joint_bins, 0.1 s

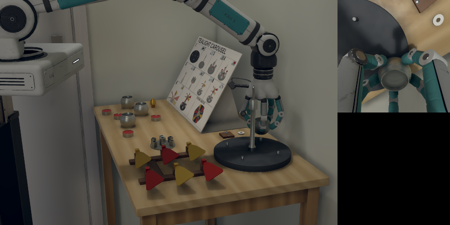R joints -21 69 57 0 54 -1, 708 252 857, -1 0 -100, 93 38 0, 51, tips 0 -32 145, 33 -10 145, 21 28 146, -20 27 146, -30 -10 146. Torso joints 758. Base. Camera 655 -1158 1357, -16 94 -31, 99 16 -3

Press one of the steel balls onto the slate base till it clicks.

128 128 128 128 128 128 58 128 128 128 128 128 128 128 128 128 128 128 128 128 128 128 128 128 128 128
